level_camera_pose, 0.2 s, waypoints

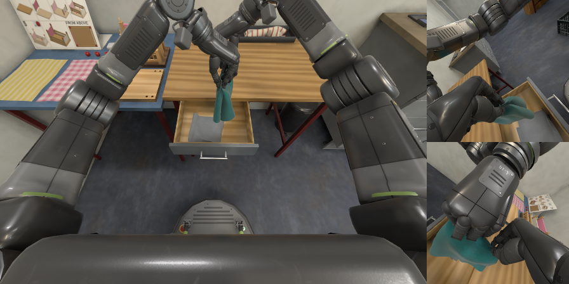R 32 296 473, -2 100 2, -100 -2 5, 0, tips 15 37 124, 23 50 126, 4 49 126, -13 47 122, -28 49 110. L 31 296 372, 1 100 2, -100 1 -3, 0, tips 14 -33 125, 22 -48 125, 4 -50 126, -13 -47 122, -28 -48 109. Base. Head 0 54. Camera 1288, 0 87 48, 100 0 0
R508574368498600502400498505000t500500500i500500500m500500500r500500500l500500500 L508574343501600502400501497000t500500500i500500500m500500500r500500500l500500500 B500500500 E500500

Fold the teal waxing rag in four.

R508574368498600503400498505000t501515495i498491497m501496498r500501500 L507574343501600503400501497000t502480493i499507497m500504498l500499500
